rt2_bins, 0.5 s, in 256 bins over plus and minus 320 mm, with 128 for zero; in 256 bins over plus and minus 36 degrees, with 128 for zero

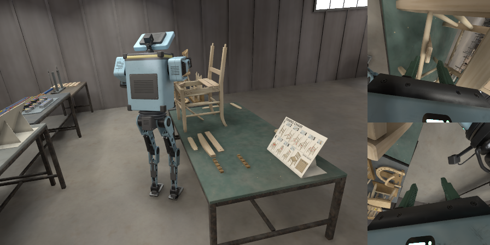R 529 140 1056, 26 32 -91, -93 34 -14, 60. L 444 25 896, 36 -64 -68, 32 -60 73, 43. Base. Camera -1735 -884 1517, 87 32 -36, 31 -95 -8

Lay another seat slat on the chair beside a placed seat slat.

0 128 128 128 128 128 128 115 136 116 114 125 130 130 155 128 128 128
